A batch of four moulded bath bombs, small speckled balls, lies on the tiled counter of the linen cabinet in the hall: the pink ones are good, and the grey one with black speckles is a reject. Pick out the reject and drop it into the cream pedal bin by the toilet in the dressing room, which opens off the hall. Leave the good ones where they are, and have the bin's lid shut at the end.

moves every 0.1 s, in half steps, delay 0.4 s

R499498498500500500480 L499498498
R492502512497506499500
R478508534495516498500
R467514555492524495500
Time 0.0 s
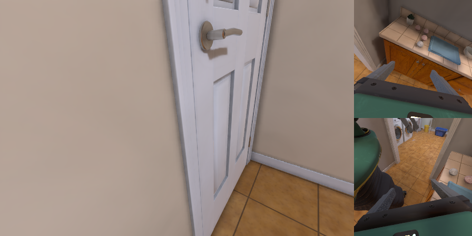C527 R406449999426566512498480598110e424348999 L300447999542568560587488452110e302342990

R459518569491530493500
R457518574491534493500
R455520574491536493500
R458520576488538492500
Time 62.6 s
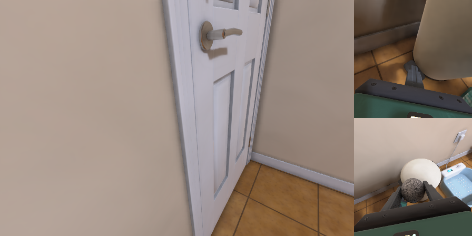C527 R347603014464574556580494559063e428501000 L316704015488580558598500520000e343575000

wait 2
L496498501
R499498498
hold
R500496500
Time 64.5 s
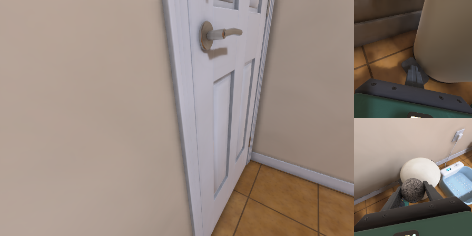C527 R347602013465575557581494558063e427501000 L316717018488580559598500520000e344590000

hold
hold
hold
L501504497
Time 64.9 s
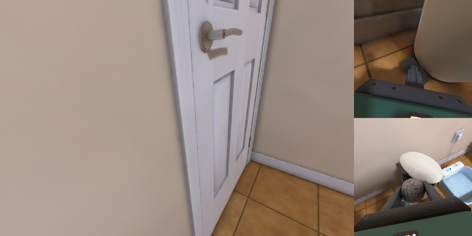C527 R347602013465574557581494558063e427501000 L316721018488580559598500520000e344594000

L501504497500500500500
R500500500
R495518510503504503500
R490544525505508507500
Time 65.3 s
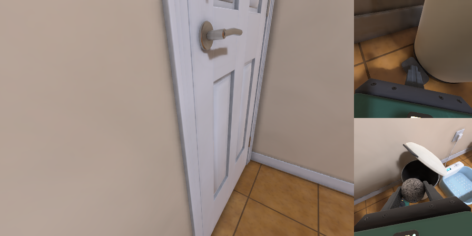C527 R347602013465574557581494558063e427501000 L316722018487580559598500521000e344595000

R485566535505510509500
R484578542508512510500
R480584548509514512500
R477584551509514512500
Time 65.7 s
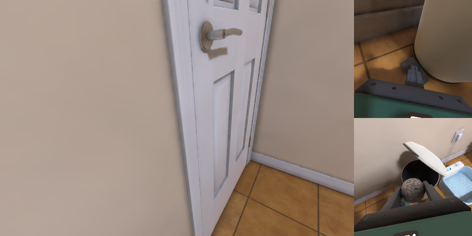C527 R347603014465574557582494557063e425502000 L316722018488579559598500521000e344595000

R475574559506510511500
R474562563
R475546559501502504500
R478530549501502502527
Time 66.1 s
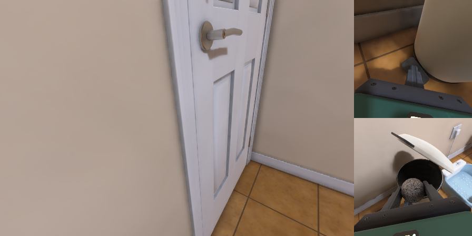C527 R343618022466569564587497550063e406512003 L316722018488579559598500521000e344595000

R486514531
hold
R501498502
hold
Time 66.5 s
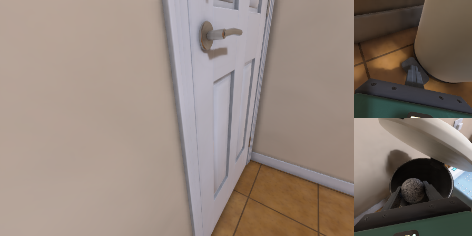C527 R337635036467565569590500544063e394524009 L316722018488579559598500521000e344595000

hold
hold
hold
hold
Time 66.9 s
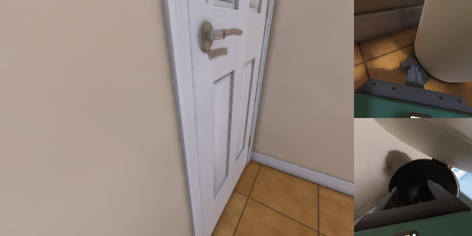C527 R335637040467564569590500543090e393526011 L316722018488579559598500521000e344595000

hold
hold
hold
hold
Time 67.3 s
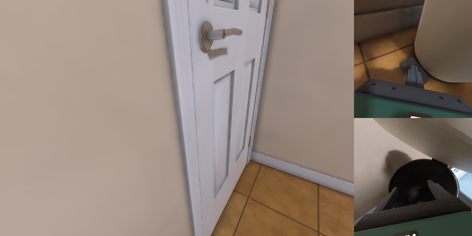C527 R335637040467564569590500544090e393526011 L316722018488579559598500521000e344595000

hold
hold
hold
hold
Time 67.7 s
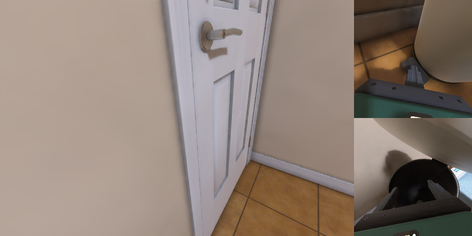C527 R335637040467564569590500544090e393526011 L316722018488579559598500521000e344595000

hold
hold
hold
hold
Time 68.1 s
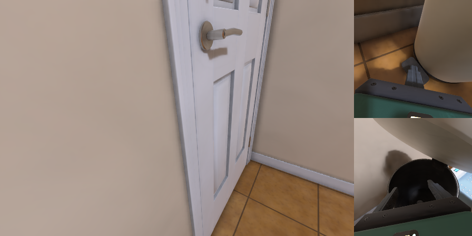C527 R335637040467564569590500544090e393526011 L316722018488579559598500521000e344595000

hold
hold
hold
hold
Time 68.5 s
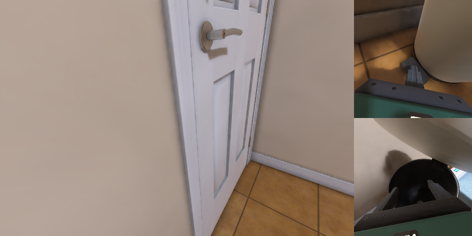C527 R335637040467564569590500544090e393526011 L316722018488579559598500521000e344595000

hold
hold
R510488481
R518474461
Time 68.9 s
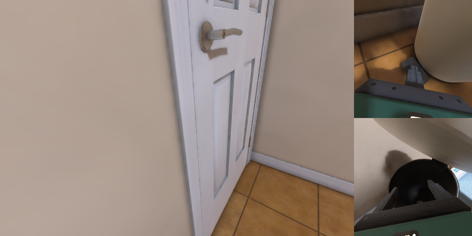C527 R335637040467564569590500544090e393526011 L316722018488579559598500521000e344595000

R524456444499498498500
R528444438499496496500
R526430439495492493500
R524418444494488489500
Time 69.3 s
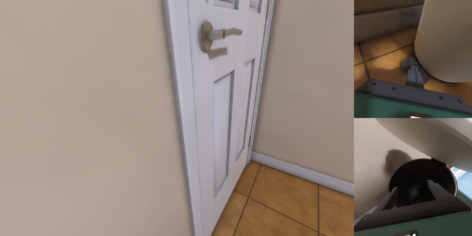C527 R336635037466564569590500544090e393525011 L316722018488579559598500521000e344595000

R523412449491486488500
R520412452491486488500
R517422460492488490500
R513436465495490491500 L501500497
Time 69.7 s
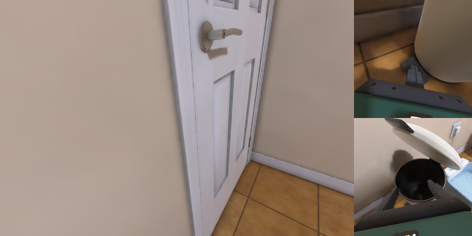C527 R342623025465567566588498548090e402515004 L316723018488579559598500521000e344596000

R507462480496494495500 L501494497
R504484492 L501484497
L500478500
L501476502
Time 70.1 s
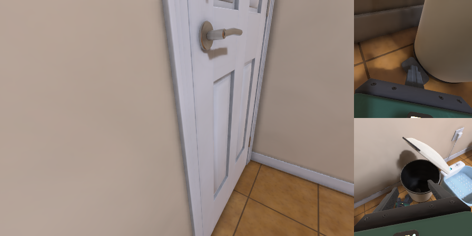C527 R346606015464573558582495557090e422503000 L316723018488579559598500521000e344596000

L500476500
L499474498
R500498500 L498464494
L498452488500500500540
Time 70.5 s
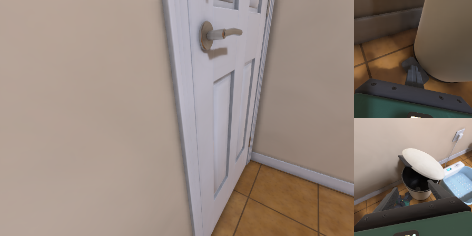C527 R347602013464574557581495558090e427501000 L316720018487580559598500521000e344593000

L497436480500500500540
L497424469500500500540
L495418463500500500537
L494418462
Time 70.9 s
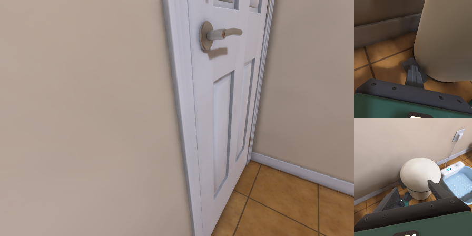C527 R347603013465574557581495558090e427501000 L316713017487580559598500521000e343587000

L496430465
L497446474
L500468487
L500488496
